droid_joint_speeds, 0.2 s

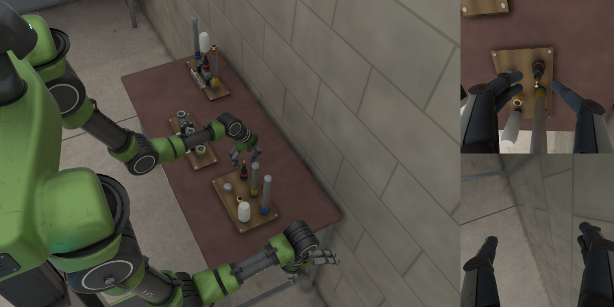R joints 0 8 92 0 -107 9, 582 -235 948, 55 -11 -83, 82 -13 56, 126, tips 0 -75 146, 12 74 147, -12 74 147. L joints 9 16 68 14 -49 157, 613 286 864, -5 0 -100, 99 -15 -5, 45, tips 0 32 145, 12 -31 147, -12 -31 147. Torso joints 771. Base. Camera 154 -593 2129, 26 58 -78, 90 -43 -1

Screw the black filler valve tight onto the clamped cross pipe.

[0.00, 0.00, 0.00, 0.00, 0.00, 0.00, 0.00, 0.000, 0.000, 0.000, 0.000, 0.000, 0.000, 0.000, 0.000, 0.000, 0.00, 0.14, -0.67, 0.13, 0.53, -0.18, 0.64, 0.000, 0.000, 0.000, 0.000, 0.000, 0.000, 0.000, 0.000, 0.000, 0.000, 0.000, 0.000, 0.00]
